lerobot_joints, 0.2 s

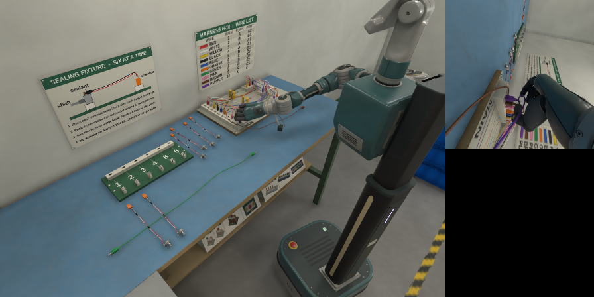R joints 72 14 -102 97 -10 -28 23, 538 241 870, 83 31 -46, -26 95 16, 8, tips 18 31 106, 18 64 108, 6 43 75, -10 40 65, -22 40 58. Torso joints 643. Base. Camera -415 794 1608, 68 -34 -65, -45 -89 -1
{"j1.pos": 72.1, "j2.pos": 13.9, "j3.pos": -101.8, "j4.pos": 97.3, "j5.pos": -10.4, "j6.pos": -28.4, "j7.pos": 23.0, "grip.pos": 8, "thumb_x.pos": 17.9, "thumb_y.pos": 30.6, "thumb_z.pos": 106.3, "index_x.pos": 17.6, "index_y.pos": 64.2, "index_z.pos": 107.7, "middle_x.pos": 6.5, "middle_y.pos": 42.6, "middle_z.pos": 75.0, "ring_x.pos": -9.8, "ring_y.pos": 40.4, "ring_z.pos": 65.3, "little_x.pos": -21.9, "little_y.pos": 39.7, "little_z.pos": 57.7, "t1.pos": 643.2, "forward.pos": 0.0, "left.pos": 0.0, "turn_left.pos": 0.0}

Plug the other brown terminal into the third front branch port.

{"j1.pos": 72.5, "j2.pos": 14.2, "j3.pos": -101.8, "j4.pos": 98.4, "j5.pos": -10.0, "j6.pos": -29.2, "j7.pos": 22.8, "grip.pos": 8, "thumb_x.pos": 18.3, "thumb_y.pos": 30.0, "thumb_z.pos": 107.0, "index_x.pos": 16.8, "index_y.pos": 63.2, "index_z.pos": 107.7, "middle_x.pos": 6.5, "middle_y.pos": 43.5, "middle_z.pos": 74.6, "ring_x.pos": -9.8, "ring_y.pos": 40.2, "ring_z.pos": 66.4, "little_x.pos": -21.5, "little_y.pos": 39.6, "little_z.pos": 58.7, "t1.pos": 643.3, "forward.pos": 0.0, "left.pos": 0.0, "turn_left.pos": 0.0}
